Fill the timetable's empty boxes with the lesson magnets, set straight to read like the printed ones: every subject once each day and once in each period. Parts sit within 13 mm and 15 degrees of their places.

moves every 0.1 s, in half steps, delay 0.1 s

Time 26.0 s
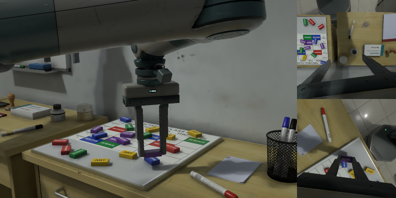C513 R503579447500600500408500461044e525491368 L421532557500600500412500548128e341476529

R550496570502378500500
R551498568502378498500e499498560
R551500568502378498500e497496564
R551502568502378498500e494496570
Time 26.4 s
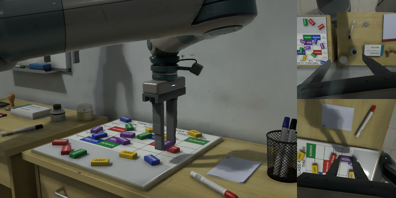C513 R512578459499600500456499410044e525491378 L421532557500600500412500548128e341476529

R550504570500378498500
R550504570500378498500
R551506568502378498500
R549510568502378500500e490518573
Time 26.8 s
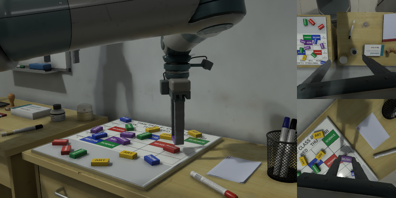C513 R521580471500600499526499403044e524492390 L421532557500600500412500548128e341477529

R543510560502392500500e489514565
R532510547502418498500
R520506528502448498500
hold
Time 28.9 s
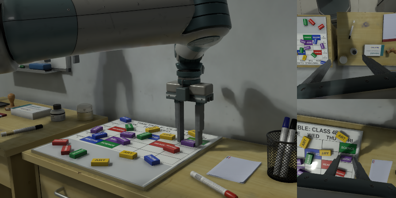C513 R529584482500600500579499439050e522495399 L421532557500600500412500548128e341477529

R471468482500510500507
R445486461500520500500e507488468
R424496444500528500500e508486456
R426504446500528500500
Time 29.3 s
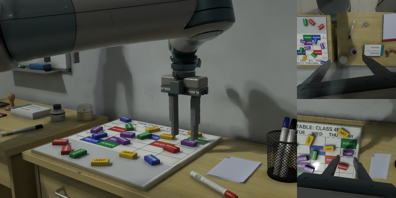C513 R520581475501600500571499430057e523492394 L421532557500600500412500548128e341476529

R445508459500522502500
R468506479500512502500
R485504491
hold
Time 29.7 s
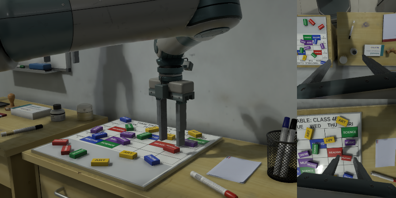C513 R515582472500600500566500425057e524492389 L421532557500600500412500548128e341476529

R496498498
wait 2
R498508500
R498520500500498500500
R498524498
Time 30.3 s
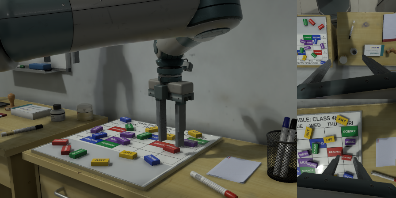C513 R514583471500600500566500425057e524493390 L421532557500600500412500548128e341476529

R498520498
hold
hold
R498498500
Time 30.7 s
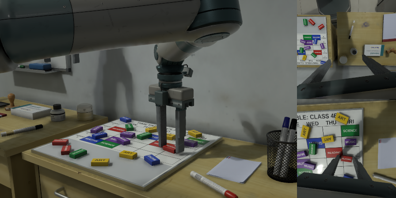C513 R514586471500600500566500425057e524494390 L421532557500600500412500548128e341476529

R498498500500500498492
hold
hold
R498498500
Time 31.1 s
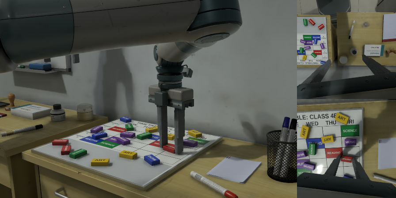C513 R515586471500600500566500425049e524494390 L421532557500600500412500548128e341476529

R498498500500500500492
hold
R498494500
R498478500
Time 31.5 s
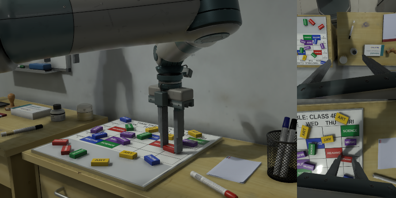C513 R515586471500600500566500425044e524494390 L421532557500600500412500548128e341476529

R496460498500498500500
R493458487500496500500
R488470473500490500500
R480486446500480500500e506498454
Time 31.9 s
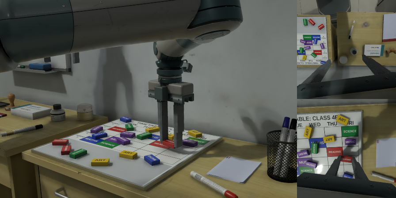C513 R514581470500600500568500427044e524493387 L421532557500600500412500548128e341476529

R472496425500472500500e507502434
R472504425500472500500e505504440
R477508444500480500500
R487506469500488500500
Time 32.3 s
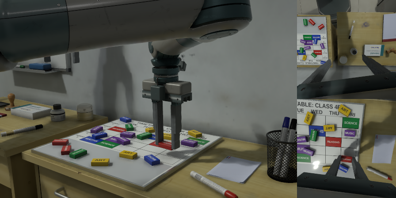C513 R510581458501600500578500438044e525493377 L421532557500600500412500548128e341477529

R493502487
R496500496498498502500
hold
hold
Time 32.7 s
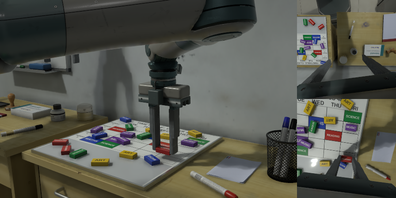C513 R510582457500600500580500440044e525493376 L421532557500600500412500548128e341477529

hold
R498508500
R498520500500502498500
R498524498
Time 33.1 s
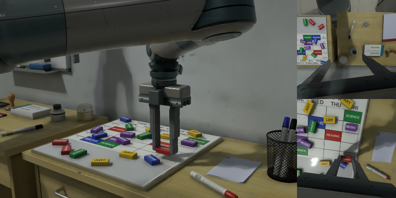C513 R510584457500600500579500439044e525494376 L421532557500600500412500548128e341477529

R498520498
R498512498
R498504500500500500507
R498498502502500500500
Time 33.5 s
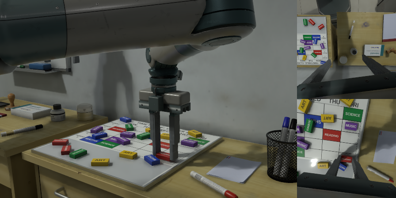C513 R510587457500600500579499439046e525495376 L421532557500600500412500548128e341477529

R498494500
R498478500
R496460498500502500500
R490460495500510500500
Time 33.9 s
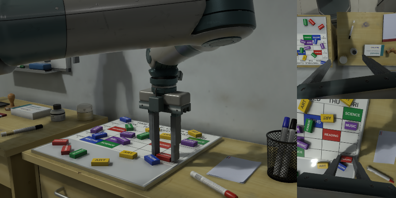C513 R510585457500600500579500439051e525494376 L421532557500600500412500548128e341477529

R483472491500522500506
R465488485500546500500e500494496
R452498478500564500500e500496496
R452504478500562500500e500498498
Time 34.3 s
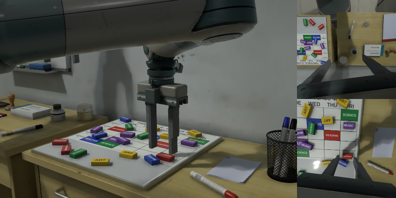C513 R505581455500600500564500423057e525493374 L421532557500600500412500548128e341476529

R463506483500546500500e500500502
R479504490500526500500
hold
hold
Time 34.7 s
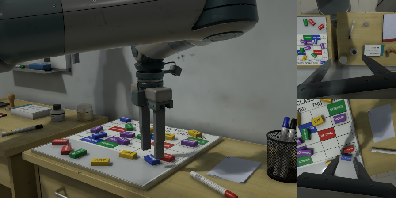C513 R501582453500600500547500412057e525493374 L421532557500600500412500548128e341476529

hold
hold
R498510500
R498520500
R498524500
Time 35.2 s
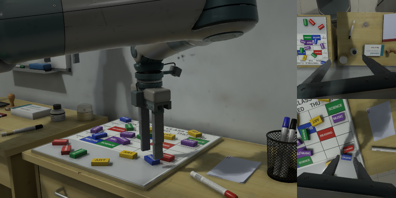C513 R501584452500600500546500411057e525494374 L421532557500600500412500548128e341476529

R498518500500502500493
R498510500
hold
hold
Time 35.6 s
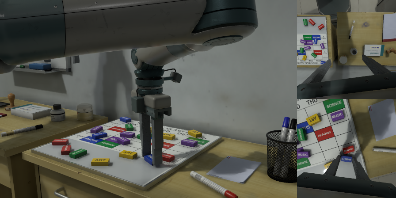C513 R501586453500600500545500411050e525495374 L421532557500600500412500548128e341476529

R498498500500500500491
hold
R498496500
R498478500
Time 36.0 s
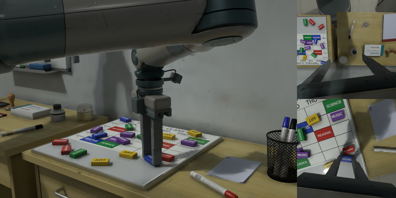C513 R501586453500600500545500411044e525495375 L421532557500600500412500548128e341476529

R498460500
R500460500500512500500
R502472502500528500500
R509484509500558500500e499492510
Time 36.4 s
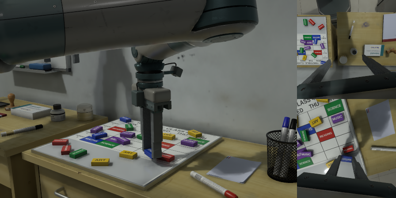C513 R501581453500600500536500407044e525493373 L421532557500600500412500548128e341476529

R515488515500586498500e499490516
R521492518500606498500e498492520
R521492518500616498500e498494520
R521494518500620500500e498494522
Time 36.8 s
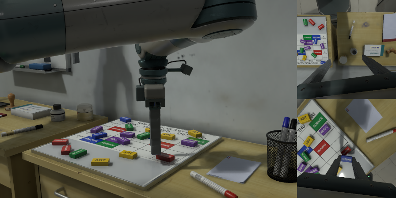C513 R505580456500600500476500403044e525492375 L421532557500600500412500548128e341477529

R523494518500622500500
R522496520500622500500
R522498520500622498500
R522500520500622498500e498496524
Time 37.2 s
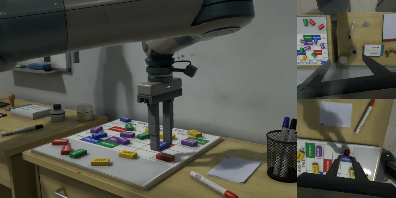C513 R509580459500600500418500442044e525492378 L421532557500600500412500548128e341476529

R523500518502622498500e498496522
R523500518502622500500e498498522
R521502518502622500500e498500522
R521506518500620500500e498500524
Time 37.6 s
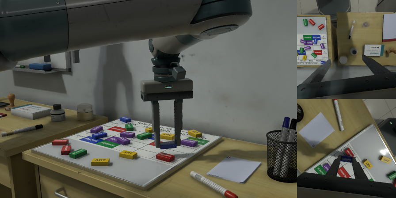C513 R512580462500600500400500501044e525491381 L421532557500600500412500548128e341476529

R521506518500612500500e498502524
R517506515500590498500e498502522
R511504509500564498500e499502516
R504502504500536498500
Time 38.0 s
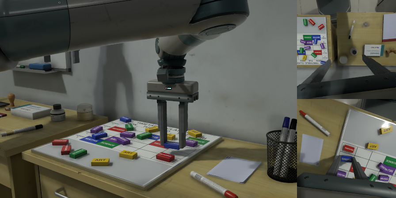C513 R516582465500600500418501557044e524491383 L421532557500600500412500548128e341477529

hold
hold
hold
hold
R498510500500502500500
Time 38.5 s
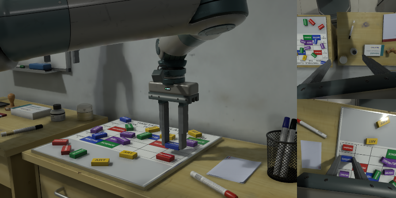C513 R516582465501600500420501560044e524491384 L421532557500600500412500548128e341476529

R498520500502504502500
R498524500
R498518500
R498510500
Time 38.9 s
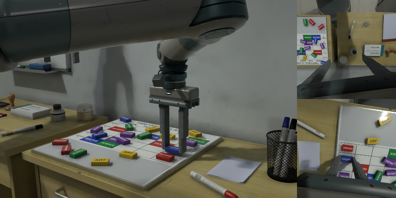C513 R516586465499600500421499562044e525493384 L421532557500600500412500548128e341477529

R498504500500500498510
R498500500500500498506
hold
hold
